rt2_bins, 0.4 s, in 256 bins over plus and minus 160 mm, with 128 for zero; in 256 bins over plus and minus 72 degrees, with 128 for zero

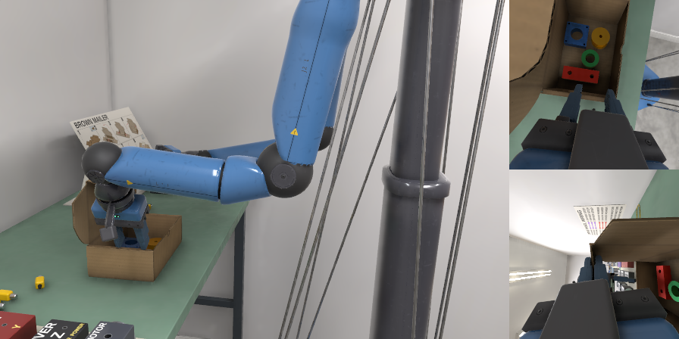R 529 -52 205, 58 80 13, 20 1 -98, 7. L 459 122 89, 1 -50 -87, -100 -2 0, 44. Base. Camera 73 984 478, 14 -96 -24, -99 -15 3

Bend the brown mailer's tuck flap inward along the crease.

0 128 128 136 127 162 128 133 128 128 128 128 128 128 134 128 128 128
